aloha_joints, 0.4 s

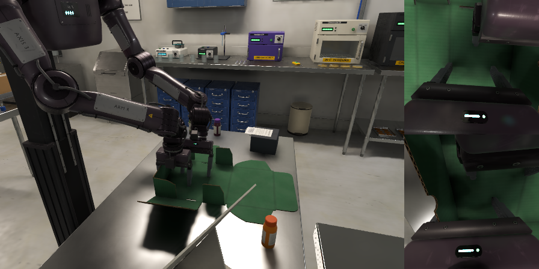R joints 29 7 -54 54 -53 -55 5, 421 -26 15, -1 0 -100, 100 5 -1, 94. L joints 21 3 -19 47 -49 -47 -29, 477 43 18, 1 -38 -93, -100 -3 0, 91. Torso joints 940. Base. Camera 719 -722 544, -24 87 -42, 96 26 -1
[0.372, 0.058, -0.332, 0.828, -0.850, -0.827, -0.505, 0.82, 0.498, 0.114, -0.950, 0.945, -0.928, -0.966, 0.079, 0.86, 0.940, 0.000, 0.000, 0.000]

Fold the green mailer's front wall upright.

[0.412, 0.075, -0.381, 0.875, -0.816, -0.929, -0.461, 0.83, 0.513, 0.091, -0.960, 0.874, -0.902, -0.934, 0.044, 0.86, 0.939, 0.000, 0.000, 0.000]
